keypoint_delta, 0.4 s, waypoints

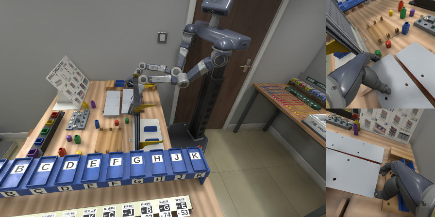R -224 769 1245, 5 94 -33, -100 5 -1, 55, tips 12 12 124, 23 82 125, 6 82 125, -10 40 66, -22 39 60. L -171 753 949, -32 93 15, 0 -16 99, 95, tips 15 7 125, 24 -104 124, 6 -103 125, -9 -40 65, -21 -39 60. Base. Camera 1610, 6 61 79, 100 -10 0

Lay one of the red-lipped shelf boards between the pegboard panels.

R536436531505499498496499497t511498500i502500500m500501500r500500500l501500499 L535438541500501487498497519t500500500i500515503m500511501r500500500l500501500 B500500500
